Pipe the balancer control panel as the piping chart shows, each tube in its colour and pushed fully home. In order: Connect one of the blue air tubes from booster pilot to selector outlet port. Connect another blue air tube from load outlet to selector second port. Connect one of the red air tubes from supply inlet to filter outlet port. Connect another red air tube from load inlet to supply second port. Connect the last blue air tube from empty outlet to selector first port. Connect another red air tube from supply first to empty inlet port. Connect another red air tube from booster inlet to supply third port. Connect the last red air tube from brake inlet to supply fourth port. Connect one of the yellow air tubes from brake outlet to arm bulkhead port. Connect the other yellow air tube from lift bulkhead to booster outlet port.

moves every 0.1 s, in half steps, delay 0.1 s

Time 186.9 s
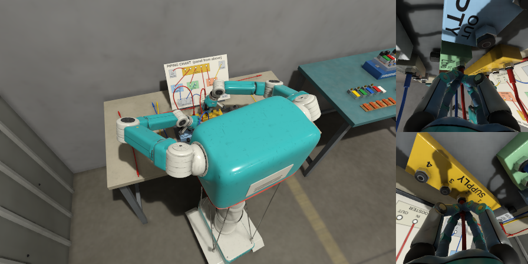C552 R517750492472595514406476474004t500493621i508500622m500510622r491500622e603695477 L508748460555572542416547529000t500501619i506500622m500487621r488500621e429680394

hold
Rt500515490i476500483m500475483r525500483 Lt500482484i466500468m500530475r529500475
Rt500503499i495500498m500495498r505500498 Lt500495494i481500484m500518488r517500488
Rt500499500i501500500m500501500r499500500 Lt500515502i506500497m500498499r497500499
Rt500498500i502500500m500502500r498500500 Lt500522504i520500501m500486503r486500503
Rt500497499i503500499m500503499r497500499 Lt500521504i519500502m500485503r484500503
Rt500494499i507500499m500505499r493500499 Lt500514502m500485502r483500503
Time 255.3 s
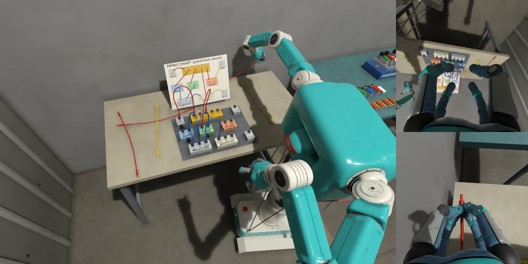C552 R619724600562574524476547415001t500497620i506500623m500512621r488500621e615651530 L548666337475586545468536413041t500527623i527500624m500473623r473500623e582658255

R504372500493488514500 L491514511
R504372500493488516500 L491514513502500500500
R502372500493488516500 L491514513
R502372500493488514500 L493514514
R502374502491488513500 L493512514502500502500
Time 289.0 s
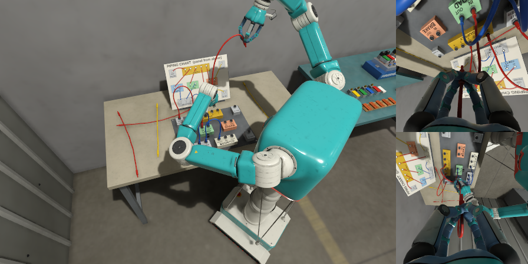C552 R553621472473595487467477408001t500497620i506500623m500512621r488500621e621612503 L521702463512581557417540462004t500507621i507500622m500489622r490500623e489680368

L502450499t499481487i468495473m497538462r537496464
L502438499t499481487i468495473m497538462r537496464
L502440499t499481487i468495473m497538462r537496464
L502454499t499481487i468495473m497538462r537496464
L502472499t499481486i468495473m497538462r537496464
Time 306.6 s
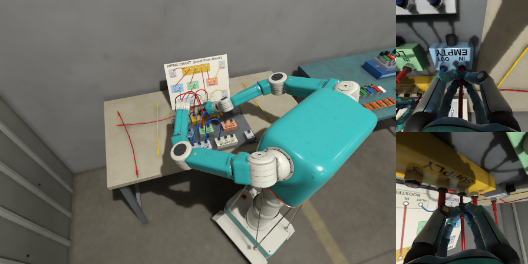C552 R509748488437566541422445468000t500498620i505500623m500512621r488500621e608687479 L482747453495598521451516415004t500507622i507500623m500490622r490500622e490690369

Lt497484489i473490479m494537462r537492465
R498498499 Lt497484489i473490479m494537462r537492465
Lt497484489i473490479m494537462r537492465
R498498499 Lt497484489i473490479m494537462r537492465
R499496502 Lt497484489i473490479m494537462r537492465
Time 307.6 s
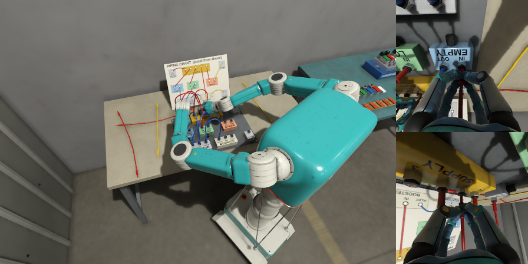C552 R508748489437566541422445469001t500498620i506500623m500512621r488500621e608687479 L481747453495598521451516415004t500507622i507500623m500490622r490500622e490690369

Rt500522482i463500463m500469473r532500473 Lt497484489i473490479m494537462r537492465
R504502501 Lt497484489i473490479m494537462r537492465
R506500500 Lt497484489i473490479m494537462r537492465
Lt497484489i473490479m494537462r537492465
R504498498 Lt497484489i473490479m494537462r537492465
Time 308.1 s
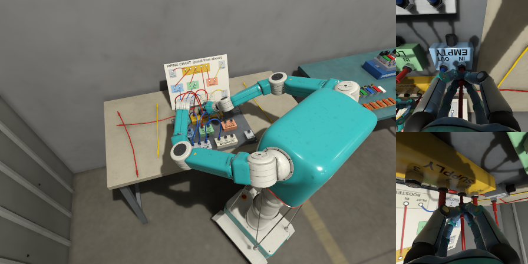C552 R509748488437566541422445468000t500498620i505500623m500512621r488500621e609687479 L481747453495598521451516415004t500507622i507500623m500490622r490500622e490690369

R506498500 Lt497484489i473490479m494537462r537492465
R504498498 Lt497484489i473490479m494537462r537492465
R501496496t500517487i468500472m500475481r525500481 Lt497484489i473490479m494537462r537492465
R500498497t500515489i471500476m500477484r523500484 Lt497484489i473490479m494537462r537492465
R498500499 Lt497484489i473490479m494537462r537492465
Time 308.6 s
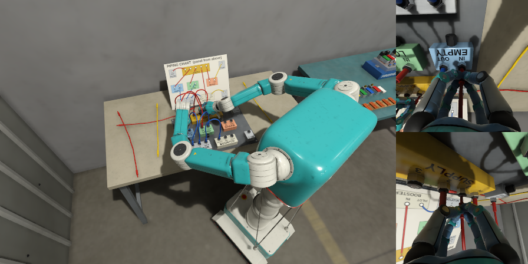C552 R509748488437566541422445469001t500498620i506500623m500512621r488500621e609687480 L481747453495598521451516415004t500507622i507500623m500490622r490500622e490690369

R498502499 Lt497484489i473490479m494537462r537492465
R500502500t500517486i468500471m500474480r526500480 Lt497484489i473490479m494537462r537492465
R500504500t500520484i465500467m500471477r529500477 Lt497484489i473490479m494537462r537492465
R501502498t500522481i463500462m500468473r532500473 Lt497484489i473490479m494537462r537492465
R498500499 Lt497484489i473490479m494537462r537492465
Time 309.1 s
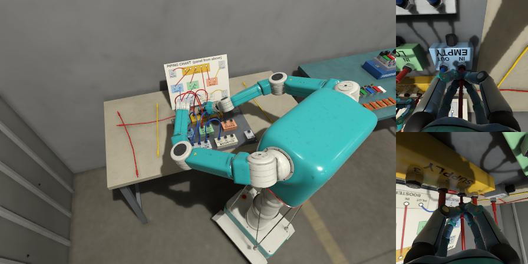C552 R509748488437566541422445469000t500498620i506500623m500512621r488500621e609687479 L482747453495598521451516415004t500507622i507500623m500490622r490500622e490690369

Lt497484489i473490479m494537462r537492465
R497500497 Lt497484489i474490479m494537462r537492465
R494498498 Lt497484489i474490479m494537462r537492465
Lt497484489i474490479m494537462r537492465
R496498499 Lt497484488i474490479m494537462r537492465
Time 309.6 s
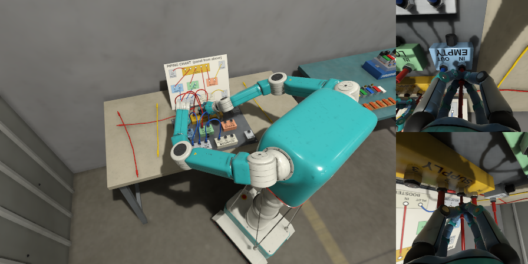C552 R508748488437566541422446469000t500498620i505500623m500512621r488500621e608687479 L481747453495598521451516415004t500507622i507500622m500490622r490500622e490690369

R497496500 Lt497484488i474490479m494537462r536492465
R500498500 Lt497484489i474490480m494537462r537492465
R501500498t500519484i465500467m500471477r529500477 Lt497484489i474490480m494537462r536492465
R504502498t500515489i471500476m500477484r523500484 Lt497484489i474490480m494537462r536492465
R504504498t500516488i469500474m500476482r525500482 Lt497484489i474490480m494537462r537492465
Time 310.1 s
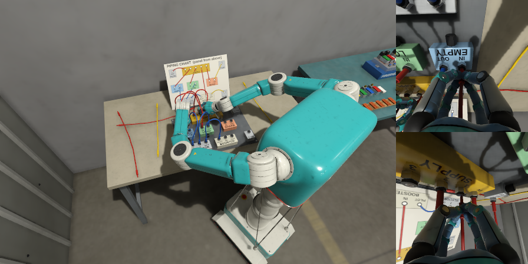C552 R508748488437566541422445469000t500498620i506500623m500512621r488500621e608687479 L481747453495598521451516415004t500507622i507500622m500490622r490500622e490690369

R503504500t500518485i466500469m500472478r528500478 Lt497484489i474490480m494537462r537492465
Rt500520483i464500465m500470475r531500475 Lt497484489i474490480m494537462r537492465
R504502501t500521482i463500462m500468473r532500473 Lt497484489i474490480m494537462r537492465
R503500503 Lt497484489i474490480m494537462r537492465
Lt497484489i474490480m494537462r537492465
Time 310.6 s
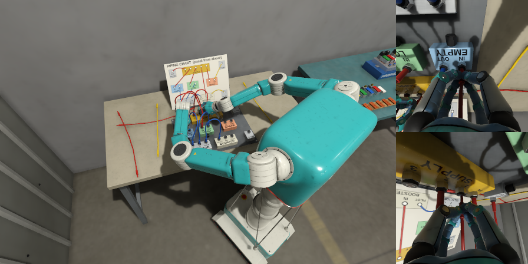C552 R508748488437566541423445469000t500498620i506500623m500512621r488500621e608687479 L481747453495598521451516415004t500507622i507500622m500490622r490500622e490690369

R505498504 Lt497484489i474490480m494537462r537492465
R506498505 Lt497484489i474490480m494537462r537492465
Lt497484489i474490480m494537462r536492465
R502496501t500516487i468500472m500475481r525500481 Lt497484489i474490480m494537462r537492465
Rt500517487m500474481r526500481 Lt497484489i474490480m494537462r537492465
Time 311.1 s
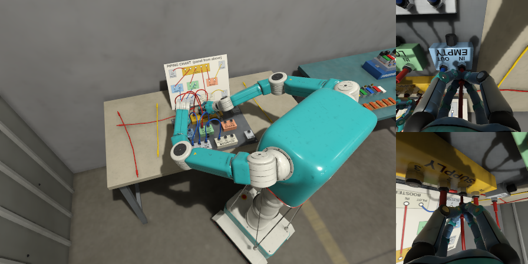C552 R509748489437566541422445469000t500498620i506500623m500512621r488500621e609687479 L481747453495598521451516415004t500507622i507500622m500490622r490500622e490690369

R501500498t500516488i469500474m500476482r524500482 Lt497484489i474490480m494537462r537492465
R500502497t500515489i471500476m500477484r523500484 Lt497484489i474490480m494537462r537492465
R500504497 Lt497484489i474490480m494537462r537492465
R503504497t500517486i468500471m500474480r526500480 Lt497484489i474490480m494537462r537492465
R501504496t500519484i465500467m500471477r529500477 Lt497484489i474490480m494537462r537492465
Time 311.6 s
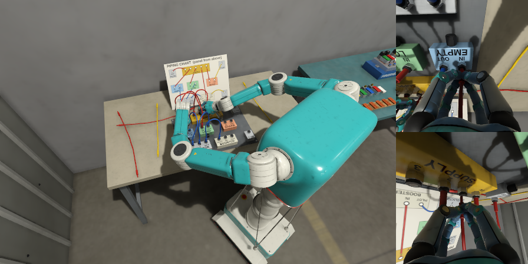C552 R509748489437566541422445469000t500498620i506500623m500512621r488500621e609687479 L481747453495598521451516415004t500507622i507500622m500490622r490500622e490690369

R501502496t500521482i463500462m500468473r532500473 Lt497484489i474490480m494537462r537492465
R504500495 Lt497484489i474490480m494537462r537492465
R504500495498500499500 Lt497484489i474490480m494537462r537492465
R504498495 Lt497484489i474490480m493537462r537492465
Lt497484489i474490480m493537462r537492465
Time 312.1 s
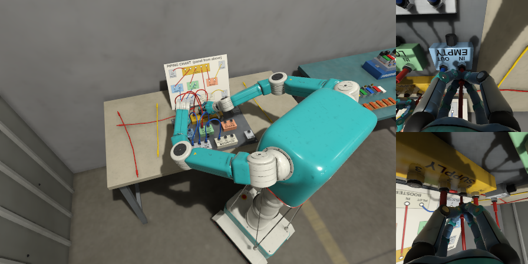C552 R509748489437566541422445469000t500498620i505500623m500512621r488500621e609687480 L481747453495598521451516415004t500507622i507500622m500490622r490500622e490690369

R504498498 Lt497484489i474490480m493537462r537492465
R503496497t500516487i468500472m500475481r526500481 Lt497484489i474490480m493537462r537492465
R503498497t500515489i471500476m500477484r523500484 Lt497484489i474490480m493537462r537492465
R500500497 Lt497484489i474490480m493537462r537492465
R501502498 Lt497484489i474490480m493537462r537492465
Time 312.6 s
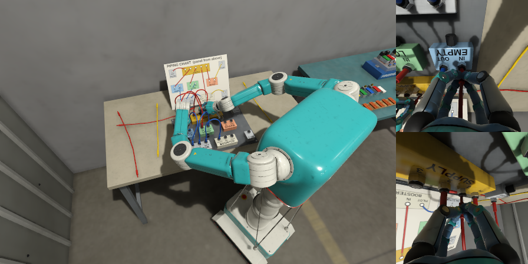C552 R509748488437566541422446469000t500498620i506500623m500512621r488500621e609687480 L481747453495598521451516415004t500507622i507500622m500490622r490500622e490690369

R501502498t500516488i469500473m500475482r525500482 Lt497484489i474490480m493537462r537492465
R500504500t500518485i466500469m500472478r528500478 Lt497484489i474490480m493537462r537492465
Rt500520483i464500465m500470475r531500475 Lt497484489i474490480m493537462r537492465
R500500497t500521482i463500462m500468473r532500473 Lt497484489i474490480m493537462r537492465
Lt497484489i474490480m493537462r537492465
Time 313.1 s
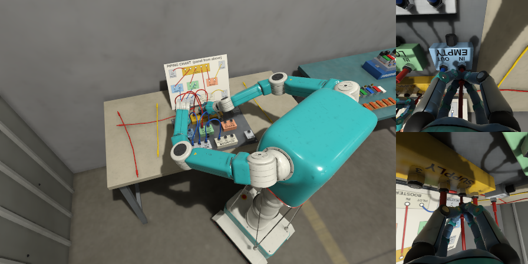C552 R509748488437566541422446469000t500498620i506500623m500512621r488500621e609687480 L482747453495598521451516415004t500507622i507500622m500490622r490500622e490690369

R500500497 Lt497484489i474490480m493537462r537492465
R500498494 Lt497484489i474490480m493537462r537492465
R497498495 Lt497484489i474490480m493537462r537492465
R497496495 Lt497484489i474490480m493537462r537492465
R495494496t500519485i465500467m500471477r529500477 Lt497484489i474490480m493537462r537492465
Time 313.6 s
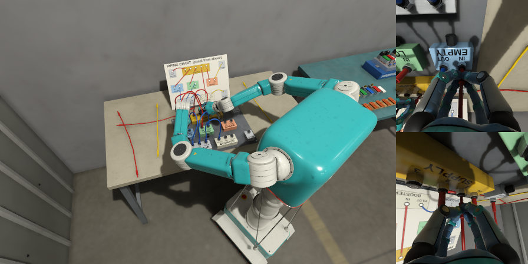C552 R509748488437567541422446469000t500498620i505500623m500512621r488500621e609687479 L481747453495598521451516415004t500507622i507500622m500490622r490500622e490690369

R497498497t500518486i467500470m500473479r527500479 Lt497484489i474490480m493537462r537492465
R500502500t500515489i471500476m500477484r523500484 Lt497484489i474490480m493537462r537492465
R503504500 Lt497484489i474490480m493537462r537492465
R503504500t500516488i469500473m500475482r525500482 Lt497484489i474490480m493537462r537492465
R503506500t500518485i466500469m500472478r528500478 Lt497484489i474490480m493537462r537492465
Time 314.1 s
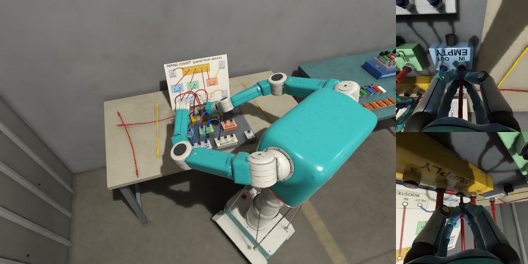C552 R508748487437566541422445469000t500498620i506500623m500512621r488500621e608687479 L481747453495598521451516415004t500507622i507500622m500490622r490500622e490690369

R504504501t500520483i464500465m500470475r531500475 Lt497484489i474490480m493537462r537492465
R503502503t500521482i463500462m500468473r532500473 Lt497484489i474490480m493537462r537492465
Lt496484489i474490480m493537462r537492465
R500500500 Lt496484489i474490480m493537462r537492465
R499498502 Lt496484489i474490481m493537462r537492465
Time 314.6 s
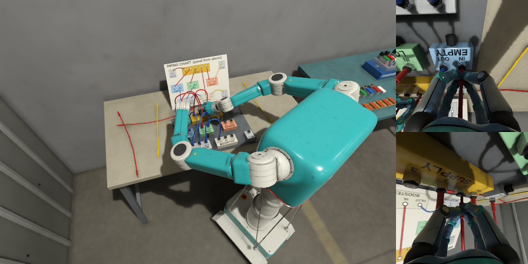C552 R508748487437566540422445469000t500498620i506500623m500512621r488500621e608687479 L481747453495598521451516415004t500507622i507500622m500490622r490500622e490690369

R499500504 Lt496484489i474490481m493537462r537492465
R499498504 Lt496484489i474490480m493537462r537492465
R499496502t500519485i465500467m500471477r529500477 Lt496484489i474490480m493537462r537492465
R497500500t500521482i463500463m500468473r532500473 Lt496484489i474490480m493537462r537492465
R500502497t500516487i468500472m500475481r525500481 Lt496484489i474490480m493537462r537492465
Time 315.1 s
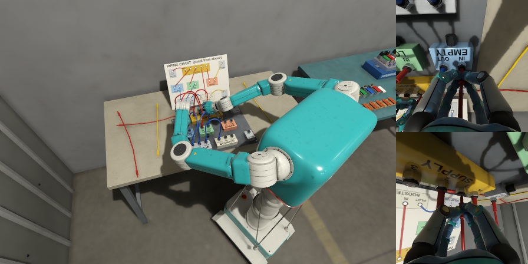C552 R508748488437567541422446469000t500498620i506500623m500512621r488500621e608687478 L481747453495598521451516415004t500507622i508500622m500490622r490500622e490690369

Rt500516488i469500474m500475482r524500482 Lt496484489i474490480m493537462r537492465
R503504497t500518486i466500470m500472479r528500479 Lt496484489i474490480m493537462r537492465
R501504496t500520483i464500465m500470475r530500475 Lt496484489i474490480m493537462r537492465
R501502498t500521482i463500462m500468473r532500473 Lt496484489i474490480m493537462r537492465
R502500501 Lt496484489i474490480m493537462r537492465
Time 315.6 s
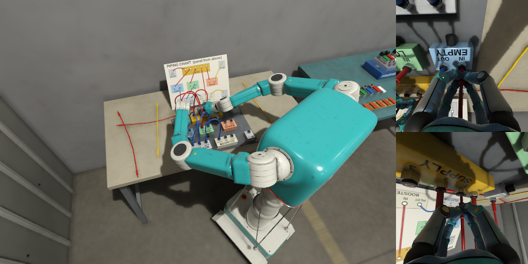C552 R508748488437566541422445469000t500498620i506500623m500512621r488500621e608687478 L481747453495598521451516415004t500507622i508500622m500490622r490500622e490690369

Lt496484489i474490480m493537462r537492465
R500498500 Lt496484489i474490480m493537462r537492465
R502498501 Lt496484489i474490480m493537462r537492465
R503498503 Lt496484490i474490481m493537463r537492465
R503496505t500516487i468500472m500475481r525500481 Lt496484490i474490481m493537463r537492465
R502498504t500514490i471500476m500477484r523500484 Lt496484489i474490480m493537462r537492465
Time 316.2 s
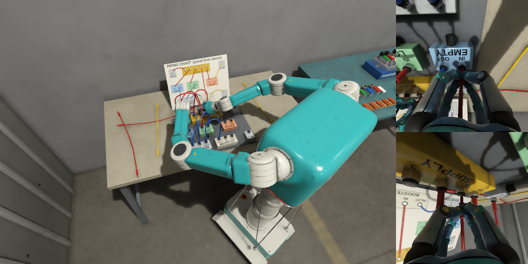C552 R508748489437567541422446469000t500498620i506500623m500512621r488500621e608687479 L481747453495598521451516415004t500507622i508500622m500490622r490500622e490690369

R502500501 Lt496484489i474490480m493537462r537492465
R501502498 Lt496484489i474490480m493537462r537492465
R501504498t500516488i469500473m500475482r525500482 Lt496484489i474490480m493537462r537492465
R501504496t500518485i466500469m500472478r528500478 Lt496484489i474490480m493537462r537492465
Rt500520483i464500465m500470475r531500475 Lt496484489i474490481m493537463r537492465
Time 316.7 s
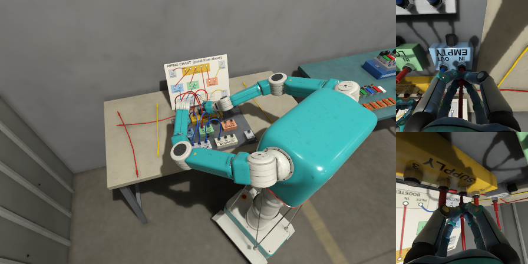C552 R508748489437566541422445469000t500498620i506500623m500512621r488500621e608687479 L481747453495598521451516415004t500507622i508500622m500490622r490500622e490690369

R503502497t500521482i463500462m500468473r532500473 Lt496484489i474490481m493537463r537492465
R504500495 Lt496484489i474490481m493537463r537492465
R503500497 Lt496484489i474490480m493537462r537492465
R504498498 Lt496484489i474490480m493537462r537492465
R506498500 Lt496484489i474490481m493537463r537492465
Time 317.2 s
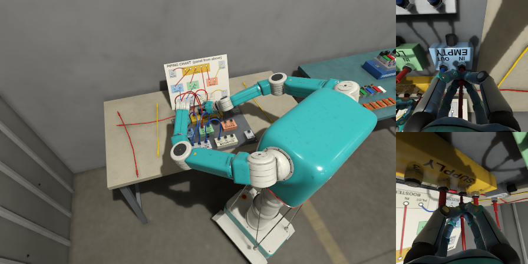C552 R508748489437566541422446469000t500498620i506500623m500512621r488500621e609687479 L481747453495598521451516415004t500507622i508500622m500490622r490500622e490690369

R503500500t500519485i465500468m500471477r529500477 Lt496484489i474490481m493537463r537492465
R500502500t500514490i471500476m500477484r523500484 Lt496484489i474490481m493537463r537492465
R502504501t500516488i469500474m500475482r525500482 Lt496484489i474490481m493537463r537492465
Rt500518486i466500469m500472478r528500479 Lt496484489i474490481m493537463r537492465
R503502500t500520483i464500464m500469474r530500475 Lt496484489i474490481m493537463r537492465
